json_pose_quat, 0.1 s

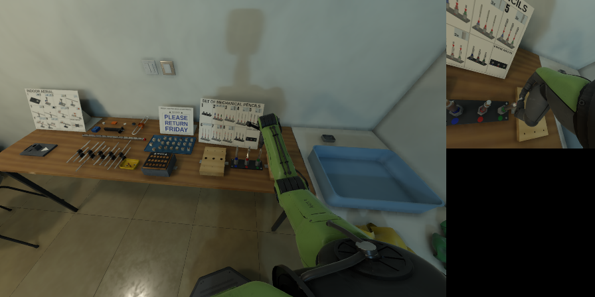R 623 -396 167, -9 11 -99, 65 -75 -14, 0, tips 18 35 106, 19 54 108, 7 45 63, -10 42 56. Base. Head -17 45. Camera 128 -24 737, 67 -20 -71, -29 -96 0
{"arm": {"position": [0.623, -0.396, 0.167], "rotation": [0.066, -0.935, -0.347, 0.025], "gripper": 0.000, "thumb": [0.018, 0.035, 0.106], "index": [0.019, 0.054, 0.108], "middle": [0.007, 0.045, 0.063], "ring": [-0.010, 0.042, 0.056]}, "base": [0.000, 0.000, 0.000], "head": [-0.293, 0.791]}

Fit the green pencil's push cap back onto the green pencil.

{"arm": {"position": [0.622, -0.396, 0.165], "rotation": [0.065, -0.936, -0.346, 0.025], "thumb": [0.018, 0.040, 0.104], "index": [0.019, 0.049, 0.105], "ring": [-0.010, 0.041, 0.057]}}
